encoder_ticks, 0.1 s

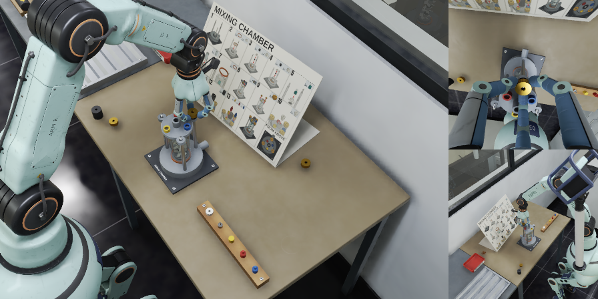R joints -13 17 108 -3 45 123, 425 104 187, -1 0 -100, -31 -95 0, 21, tips 0 -19 146, 17 9 146, -16 9 147. Torso joints 219. Base. Camera -9 -684 1235, 33 49 -81, 82 -57 -1
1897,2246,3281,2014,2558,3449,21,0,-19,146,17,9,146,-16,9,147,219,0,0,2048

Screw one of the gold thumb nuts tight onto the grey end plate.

1897,2243,3282,2011,2556,3760,7,0,-11,142,7,4,142,-6,3,141,219,0,0,2048
